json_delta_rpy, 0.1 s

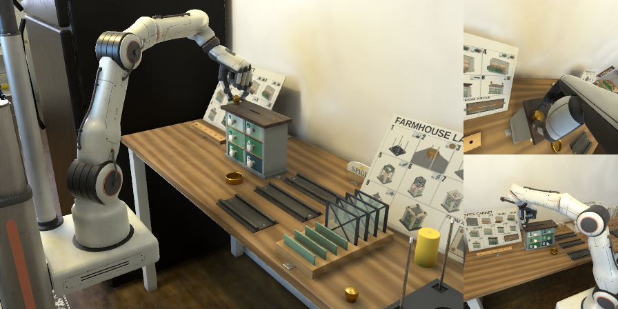R 662 222 230, 1 1 -100, 72 -70 0, 10, tips 17 44 176, 23 88 177, 9 64 89, -15 61 79, -31 59 72. Base. Camera -218 -1162 694, 48 78 -39, 85 -53 -2

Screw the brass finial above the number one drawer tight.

{"arm": {"position": {"x": -0.2, "y": -0.3, "z": 0.2}, "grip": 0.00}}
